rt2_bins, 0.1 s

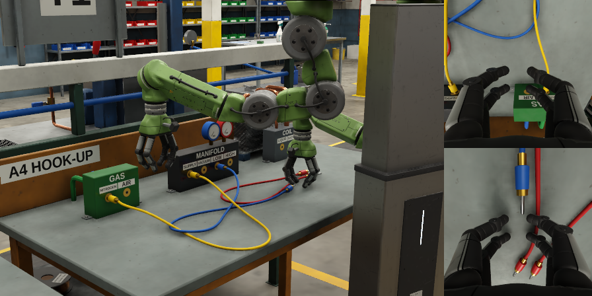R 365 -23 15, 0 0 -100, 88 48 0, 29, tips 18 -23 146, 18 22 146, -18 22 146, -18 -22 146. L 346 507 156, 0 0 -100, -25 97 0, 29, tips 18 22 146, 18 -23 147, -18 -23 147, -18 23 146. Base. Camera -1124 1128 609, 84 -48 -25, -49 -87 0

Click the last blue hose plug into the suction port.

0 127 135 128 128 128 128 196 128 128 128 128 128 128 128 128 128 128 128 128 128 128 128 128 128 128 195 128 128 128 128 128 128 128 128 128 128 128 128 128 128 128
